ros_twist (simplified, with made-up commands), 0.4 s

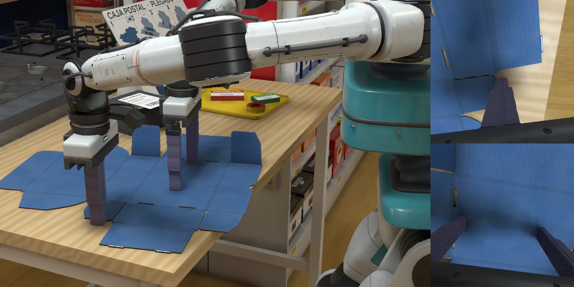R 444 48 15, 0 0 -100, 0 100 0, 128. L 545 272 12, 0 0 -100, 0 100 0, 0. Base. Camera 136 1190 533, 19 -91 -36, -98 -21 -1

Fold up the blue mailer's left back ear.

right_twist: {linear: {x: 0.000, y: 0.000, z: 0.000}, angular: {x: 0.00, y: 0.00, z: 0.00}}
right_gripper: {position: 0.128}
left_twist: {linear: {x: 0.001, y: -0.006, z: 0.014}, angular: {x: 0.00, y: 0.00, z: 0.00}}
left_gripper: {position: 0.000}
cmd_vel: {linear: {x: 0.000, y: 0.000}, angular: {z: 0.000}}
